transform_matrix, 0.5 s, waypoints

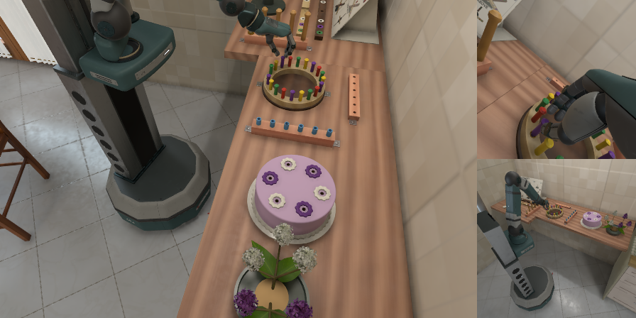R 537 241 961, 19 18 -96, 92 30 24, 14, tips 15 32 124, 21 62 126, 4 61 126. Base. Camera 804 -607 1537, -27 53 -80, 89 45 0
matrix: -0.333 0.923 0.195 0.537 0.936 0.299 0.183 0.241 0.111 0.243 -0.964 0.961; gripper: 0.014; thumb: 0.015 0.032 0.124; index: 0.021 0.062 0.126; middle: 0.004 0.061 0.126
base: 0.000 0.000 0.000

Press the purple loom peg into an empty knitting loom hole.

matrix: -0.401 0.915 0.047 0.539 0.916 0.399 0.040 0.244 0.018 0.059 -0.998 0.960; gripper: 0.000; thumb: 0.015 0.041 0.124; index: 0.021 0.051 0.126; middle: 0.004 0.052 0.126
